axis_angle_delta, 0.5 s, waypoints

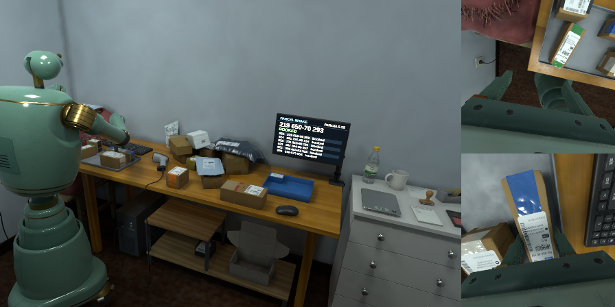R 548 -15 54, 1 0 -100, 100 -1 1, 52. L 394 273 225, 0 1 -100, 2 -100 -1, 95. Base. Camera -870 -1291 786, 87 32 -37, 36 -93 6

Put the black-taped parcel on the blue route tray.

right position: -0.5 -0.6 9.6; gripper: 3.7
left position: 4.5 -1.3 -2.1; rotation: 0.00 0.01 -1.00 23.4; gripper: 7.7
base: 0.0 0.0 0.0
